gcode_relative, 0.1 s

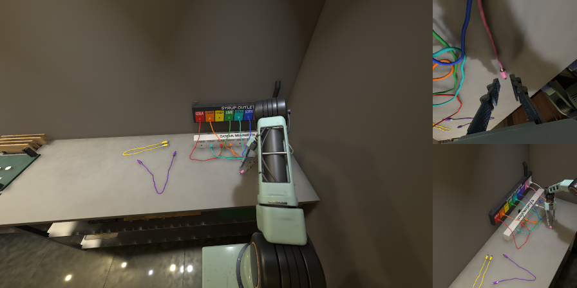R 521 -78 56, -29 41 -87, -82 -57 0, 30. Base. Head -4 44. Camera 2 129 756, 72 -5 -69, -7 -100 0

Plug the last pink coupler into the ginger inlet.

G91 G1 X0.0 Y-0.4 Z-7.7 A0.0 B0.1 C-0.1 S29.5
